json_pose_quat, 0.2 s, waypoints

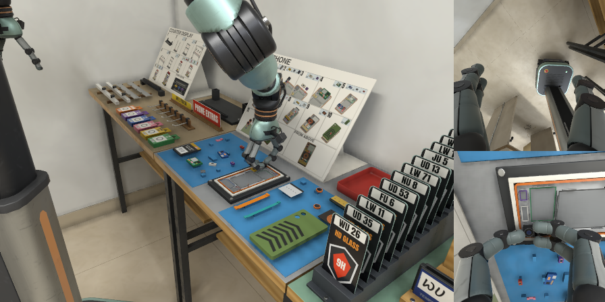R 299 -483 802, 1 0 -100, -65 76 0, 10, tips 0 -14 130, 12 13 131, -12 13 131. L 469 332 1028, 0 0 -100, 0 -100 0, 126, tips 0 75 145, 12 -74 147, -12 -74 147. Base. Camera -541 -486 1283, 88 11 -46, 12 -99 0
{"right": {"position": [0.299, -0.483, 0.802], "rotation": [0.003, -0.346, 0.938, 0.001], "gripper": 0.010, "thumb": [0.000, -0.014, 0.130], "index": [0.012, 0.013, 0.131], "middle": [-0.012, 0.013, 0.131]}, "left": {"position": [0.469, 0.332, 1.028], "rotation": [0.000, 1.000, 0.000, -0.001], "gripper": 0.126, "thumb": [0.000, 0.075, 0.145], "index": [0.012, -0.074, 0.147], "middle": [-0.012, -0.074, 0.147]}, "base": [0.000, 0.000, 0.000]}

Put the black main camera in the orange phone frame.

{"right": {"position": [0.299, -0.482, 0.801], "rotation": [0.000, -0.351, 0.937, 0.001], "gripper": 0.014, "thumb": [0.000, -0.017, 0.130], "index": [0.012, 0.015, 0.131], "middle": [-0.012, 0.015, 0.131]}, "left": {"position": [0.469, 0.332, 1.027], "rotation": [0.001, 1.000, 0.000, -0.001]}}
